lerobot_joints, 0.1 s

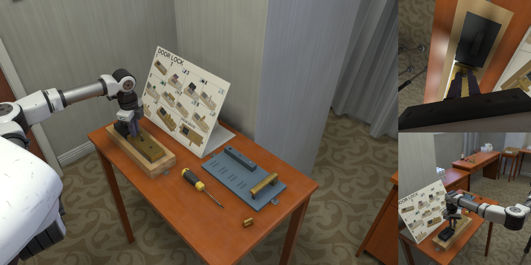R joints -64 96 94 92 84 86 -128, 763 175 82, 0 0 -100, 98 18 0, 15. Torso joints 629. Base. Camera 79 -504 865, 65 38 -65, 48 -88 -4
{"j1.pos": -64.2, "j2.pos": 96.1, "j3.pos": 93.6, "j4.pos": 91.8, "j5.pos": 84.1, "j6.pos": 86.3, "j7.pos": -127.7, "grip.pos": 13, "t1.pos": 628.9, "forward.pos": 0.0, "left.pos": 0.0, "turn_left.pos": 0.0}

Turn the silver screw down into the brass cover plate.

{"j1.pos": -64.1, "j2.pos": 97.0, "j3.pos": 94.5, "j4.pos": 91.8, "j5.pos": 83.2, "j6.pos": 85.4, "j7.pos": -153.1, "grip.pos": 13, "t1.pos": 628.8, "forward.pos": 0.2, "left.pos": 0.0, "turn_left.pos": 0.0}
